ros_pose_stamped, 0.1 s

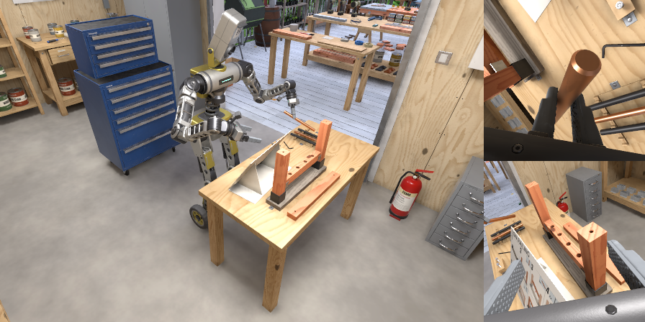R 547 -256 1145, 38 83 -41, 91 -42 0, 100. L 386 351 948, 42 -18 -89, -56 72 -41, 17. Base. Camera 1294 -1167 1860, -54 60 -59, 73 68 2
right_pose: {position: {x: 0.5466, y: -0.2555, z: 1.1447}, orientation: {x: -0.709, y: -0.450, z: -0.457, w: 0.294}}
right_gripper: {position: 0.0999}
left_pose: {position: {x: 0.3859, y: 0.3514, z: 0.9485}, orientation: {x: -0.337, y: 0.911, z: -0.163, w: 0.171}}
left_gripper: {position: 0.0175}
base: {forward: 0.0000, left: 0.0000, turn_left: 0.000}

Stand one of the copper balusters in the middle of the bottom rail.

right_pose: {position: {x: 0.5465, y: -0.2553, z: 1.1450}, orientation: {x: -0.709, y: -0.451, z: -0.457, w: 0.293}}
left_pose: {position: {x: 0.4216, y: 0.3179, z: 0.9736}, orientation: {x: -0.465, y: 0.856, z: -0.198, w: 0.106}}
left_gripper: {position: 0.0000}
base: {forward: -0.0001, left: 0.0000, turn_left: 0.000}
